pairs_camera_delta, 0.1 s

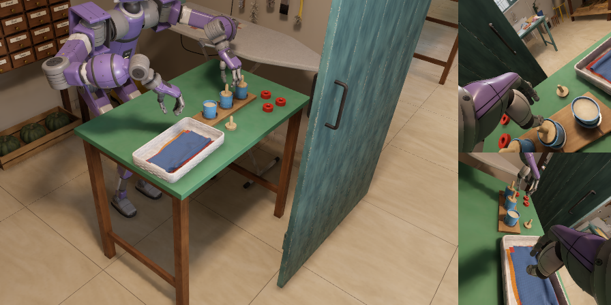R -222 -160 1661, -5 79 61, 96 -13 26, 21, tips 15 29 124, 21 64 125, 4 65 125, -13 65 122. L 0 -296 1851, -5 79 61, -76 -43 49, 31, tips 15 -23 124, 24 -70 125, 7 -70 125, -10 -40 66. Base. Camera 1853, 5 -79 -61

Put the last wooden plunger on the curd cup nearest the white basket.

R: position x=+0 y=+0 z=+0 grip=+1 thumb thumb_x=+0 thumb_y=-1 thumb_z=+0 index index_x=+0 index_y=+0 index_z=+0 middle middle_x=+0 middle_y=+0 middle_z=+0 ring ring_x=+0 ring_y=+0 ring_z=+0 | L: position x=+3 y=+17 z=-17 rotation rx=-0.1 ry=+1.2 rz=+1.0 grip=-1 thumb thumb_x=+0 thumb_y=-1 thumb_z=+0 index index_x=+0 index_y=+0 index_z=+0 middle middle_x=+0 middle_y=+0 middle_z=+0 ring ring_x=+0 ring_y=+0 ring_z=+0 | base forward=+0 left=+0 turn_left=+0.0
